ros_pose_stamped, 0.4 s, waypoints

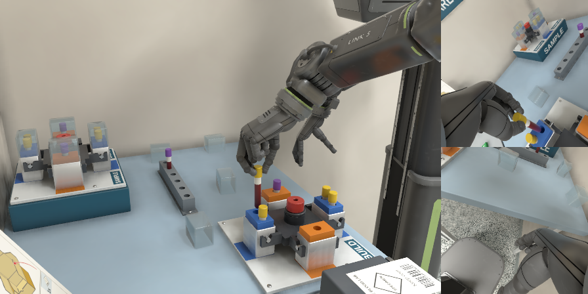R 118 -128 838, -39 22 -90, 92 1 -39, 81, tips 13 -10 103, 18 89 104, 3 90 105, -11 90 102, -24 88 86. L 322 287 988, 0 -1 -100, -99 -10 0, 8, tips 12 -28 104, 21 -48 106, 5 -48 105, -9 -35 47, -18 -35 43. Base. Camera 383 956 1287, 1 -93 -36, -100 -1 0
right_pose: {position: {x: 0.1183, y: -0.1278, z: 0.8379}, orientation: {x: -0.701, y: -0.676, z: 0.064, w: 0.218}}
right_gripper: {position: 0.0806}
right_thumb: {thumb_x: 0.0126, thumb_y: -0.0104, thumb_z: 0.1033}
right_index: {index_x: 0.0177, index_y: 0.0890, index_z: 0.1043}
right_middle: {middle_x: 0.0033, middle_y: 0.0896, middle_z: 0.1053}
right_ring: {ring_x: -0.0105, ring_y: 0.0899, ring_z: 0.1022}
right_little: {little_x: -0.0236, little_y: 0.0879, little_z: 0.0857}
left_pose: {position: {x: 0.3221, y: 0.2871, z: 0.9882}, orientation: {x: 0.743, y: -0.670, z: 0.003, w: 0.001}}
left_gripper: {position: 0.0078}
left_thumb: {thumb_x: 0.0122, thumb_y: -0.0276, thumb_z: 0.1043}
left_index: {index_x: 0.0208, index_y: -0.0477, index_z: 0.1058}
left_middle: {middle_x: 0.0049, middle_y: -0.0483, middle_z: 0.1052}
left_ring: {ring_x: -0.0085, ring_y: -0.0354, ring_z: 0.0467}
left_little: {little_x: -0.0183, little_y: -0.0351, little_z: 0.0425}
base: {forward: 0.0000, left: 0.0000, turn_left: 0.000}

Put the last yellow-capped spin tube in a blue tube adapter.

right_pose: {position: {x: 0.1184, y: -0.1279, z: 0.8379}, orientation: {x: -0.701, y: -0.675, z: 0.064, w: 0.219}}
right_thumb: {thumb_x: 0.0125, thumb_y: -0.0103, thumb_z: 0.1033}
left_pose: {position: {x: 0.3217, y: 0.2888, z: 0.9839}, orientation: {x: 0.743, y: -0.669, z: 0.001, w: 0.001}}
left_gripper: {position: 0.0000}
left_thumb: {thumb_x: 0.0151, thumb_y: -0.0425, thumb_z: 0.0991}
left_index: {index_x: 0.0187, index_y: -0.0389, index_z: 0.1028}
left_middle: {middle_x: 0.0047, middle_y: -0.0419, middle_z: 0.1023}
left_ring: {ring_x: -0.0087, ring_y: -0.0351, ring_z: 0.0469}
left_little: {little_x: -0.0179, little_y: -0.0352, little_z: 0.0424}
